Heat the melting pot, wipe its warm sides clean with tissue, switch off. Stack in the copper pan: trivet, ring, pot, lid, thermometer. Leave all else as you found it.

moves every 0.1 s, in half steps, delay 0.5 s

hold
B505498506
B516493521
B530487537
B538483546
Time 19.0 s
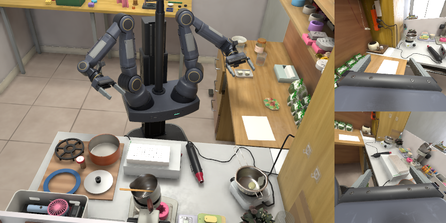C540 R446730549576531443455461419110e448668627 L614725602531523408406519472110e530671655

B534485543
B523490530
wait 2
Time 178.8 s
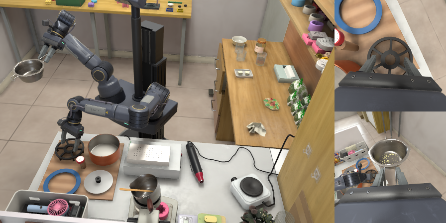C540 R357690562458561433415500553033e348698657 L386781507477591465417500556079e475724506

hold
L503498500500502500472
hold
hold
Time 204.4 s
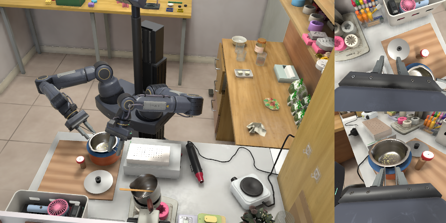C540 R415768515570555454445500417033e332756605 L449747469475587456413500549034e536716518

hold
hold
hold
hold
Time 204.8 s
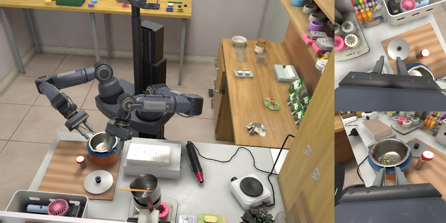C540 R414768515570555454445500417033e332756606 L449747469475587457413500549034e536716518

hold
hold
R501500502501500502522
hold
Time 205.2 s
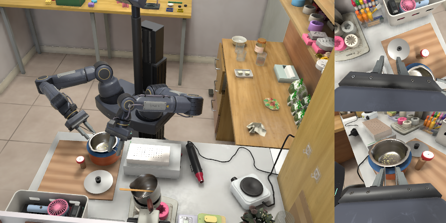C540 R414768515570555454445500417033e332756606 L449747469475587457413500549034e536716518

hold
hold
hold
hold
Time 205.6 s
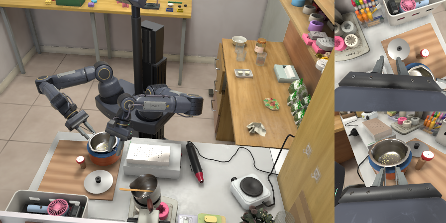C540 R414768515570555454445500417033e332756606 L449747469475587456413500549034e536716518

R500498503
R498494504
R495490506
R487480510
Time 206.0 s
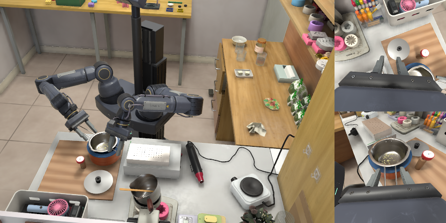C540 R415768515569555454445500417055e332756605 L449747469475587457413500549034e536716518

R481472514
R472460519 L494504502
R465448524 L483514500
R460436527 L468528497
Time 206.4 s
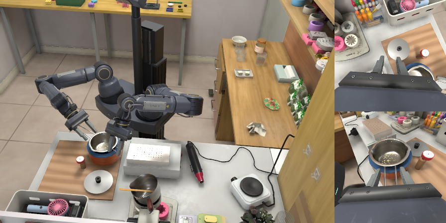C540 R414768516569556454445500417055e332755606 L449747469475587457413500549034e536716518

R457432530 L455542494e463522471
R460436527 L447550493e457528467
R464444525 L444554492e452528466
R477458520 L455540497
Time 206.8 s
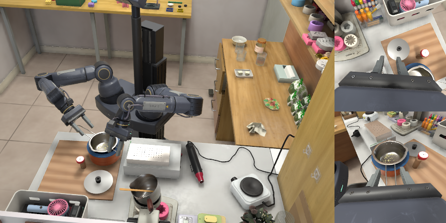C540 R409761519569556454445500417055e330753609 L449748469475587457413500549034e536716518

R484470515 L469528498
R490484507 L484514499
hold
hold
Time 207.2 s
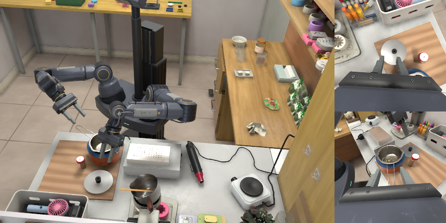C540 R400747525569556454445500417055e329747615 L438758467476587457413500549034e529720512

L501498502
hold
hold
hold
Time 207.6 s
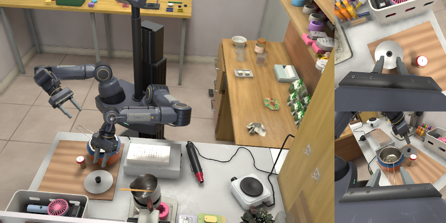C540 R397742527569556454445500417055e328745618 L432764467476587457413500549034e523723509

R501500502
hold
hold
L499510496500500500511
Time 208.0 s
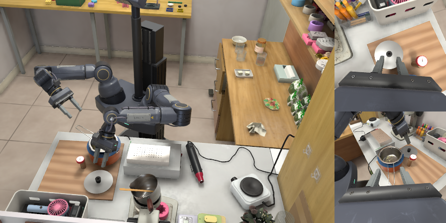C540 R397742527569556454445500417055e328745618 L432764467475587456413500549034e523723509

L496526488
L490544480
R501498502 L488554477499500498500e485536484
L491556482e488538484
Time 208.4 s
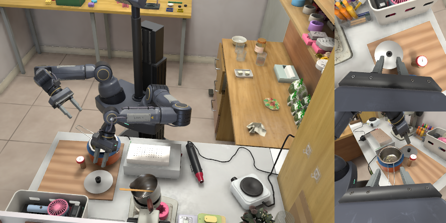C540 R397742527569555454445500417055e328745618 L432764467475587457413500549034e523723509

L495550486e494532489
L497540492e497524492
L500534497
L500522500
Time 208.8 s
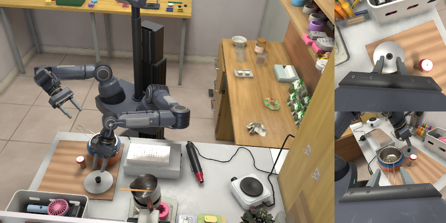C540 R397742527569556454445500417055e328745618 L431771463476587457413500549040e521726507

L500514500
hold
hold
hold
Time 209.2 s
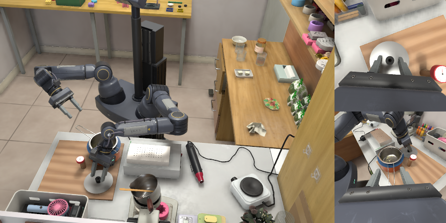C540 R397742527569556454445500417055e328745618 L429782460476587456413500549045e519733505

L501498502498500501472
hold
L501498502500500500500
hold
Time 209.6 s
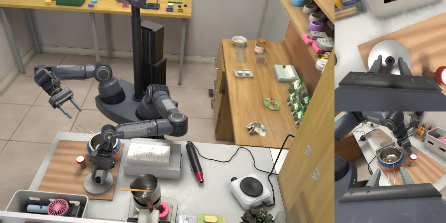C540 R397742527569556454445500417055e328745618 L429784460476587456413500549045e519734504

hold
hold
L501498502500500500492
hold
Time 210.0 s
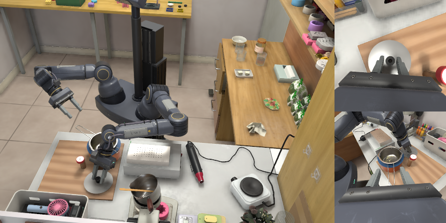C540 R397742527569556454445500417055e328745618 L429784460476586456413500549028e520734504

hold
L500492503
L500482503
L501462502
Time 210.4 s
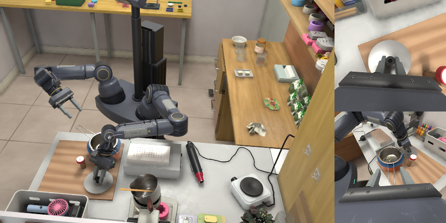C540 R397742527569556454445500417055e328745618 L429784460476587456413500549024e520734504

L501444502e495480504
L501424502e495472506
L500414503e492462509
L500412513e493460510
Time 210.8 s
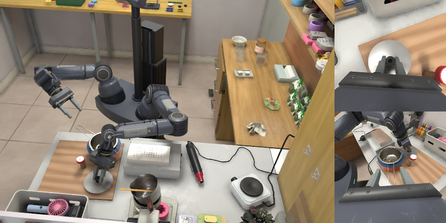C540 R397742527569556454445500417055e328745618 L429783460476587456413500549024e520733504

L499418526500502500500e497462512
L501438544500504500500e504466515
L501458564500506500500e512472516
L503478583500506500500e516478515
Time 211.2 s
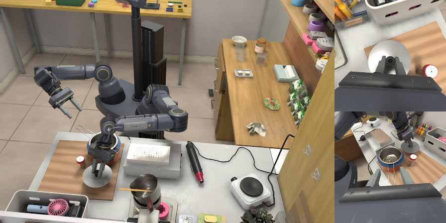C540 R397742527569556454445500417055e328745618 L429770460476587456413500549024e519729506

L502490599500508500500e519480516
L503498603500508500500e514482515
L502502602500506500500e510482513
L502504589502504499500e503482510
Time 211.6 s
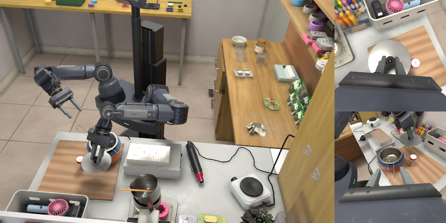C540 R397742527569555454445500417055e328745618 L429754469474587457414500551024e520719509

L502502579502504499500e499484508
L501502557
L502502536
L500500517
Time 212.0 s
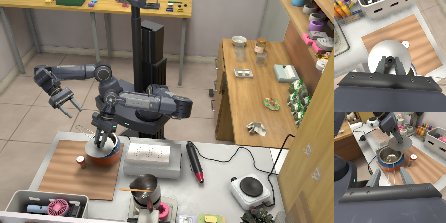C540 R397742527569555454445500417055e328745618 L430753488473586457417501555024e523715512

hold
L501500502
hold
hold
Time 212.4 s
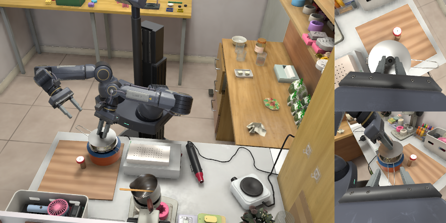C540 R397742527569555454445500417055e328745617 L430754503472587459418501557024e523711514

L500504500
L500514500
L500524503500500503500
L501530502
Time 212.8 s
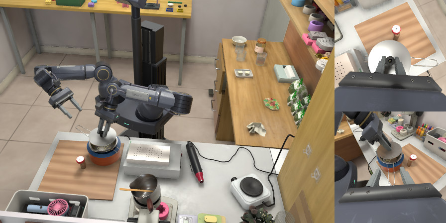C540 R397742527569556454445500417055e328745617 L430755504472587459418501557024e523711515

L500528500
L501520502
L501510502e497510492
L501506502
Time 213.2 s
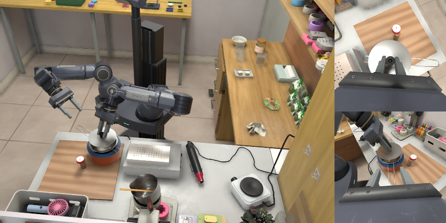C540 R397742527569556454445500417055e328745617 L430757504472587459418500557024e523711514

hold
hold
hold
L501500502500498500534
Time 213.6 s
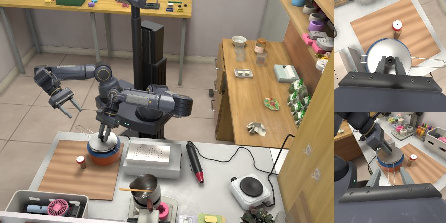C540 R397742527569556454445500417055e328745617 L430762504471586459418500557024e523713513

hold
hold
hold
hold
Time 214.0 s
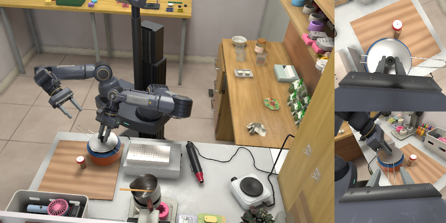C540 R397742527569555454445500417055e328745618 L430763504471586459418500557024e523714513

hold
hold
hold
hold
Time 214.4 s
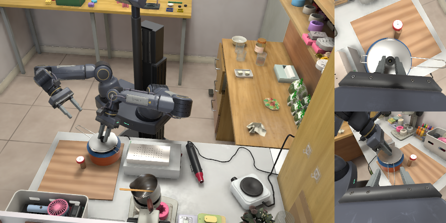C540 R397742527569555454445500417055e328745618 L430763504472586458417500556024e523714513

hold
L501494502
L501488502
L497478500
